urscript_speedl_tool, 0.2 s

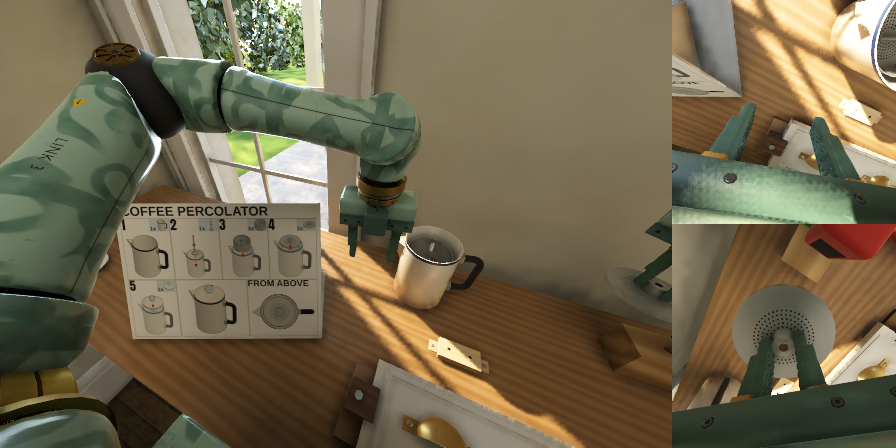R 516 301 221, -1 100 1, 34 1 -94, 21. L 65 296 291, 0 100 0, 98 0 -21, 56. Base. Camera 517, 0 62 78, 100 0 0

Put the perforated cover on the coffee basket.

speedl(in_tool([0.007, 0.006, -0.014, 0.00, 0.00, 0.00]), a=5) # right
rq_move(255) # right
speedl(in_tool([-0.073, -0.224, 0.012, 0.01, 0.01, -0.30]), a=5) # left
rq_move(124) # left
set_base([0.000, 0.000, 0.00])
